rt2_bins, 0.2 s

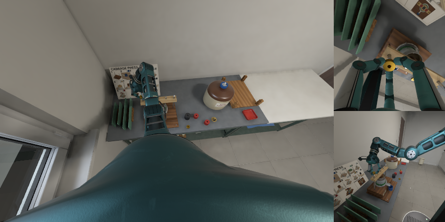R 605 118 267, 1 0 -100, 1 -100 0, 24, tips 0 -20 152, 17 10 153, -18 11 152. Base. Camera 96 -8 913, 49 -6 -87, -11 -99 0

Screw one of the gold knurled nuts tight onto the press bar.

0 128 128 124 128 128 128 239 128 128 128 128 128 128 128 128 128 128 128 128
